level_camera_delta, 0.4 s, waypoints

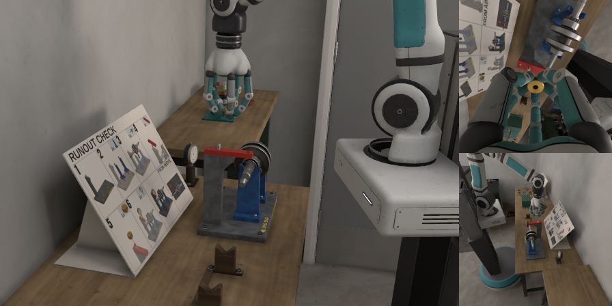R 5 349 1264, 1 100 1, 71 0 -70, 23, tips 0 -18 146, 18 -5 146, 12 16 146, -12 17 146, -19 -5 147. Base. Camera 657, 1 34 94, 100 -3 0

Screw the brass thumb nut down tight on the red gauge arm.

R484550488499497501486t500513493i486505492m487486489r512486490l520504489 B500500500
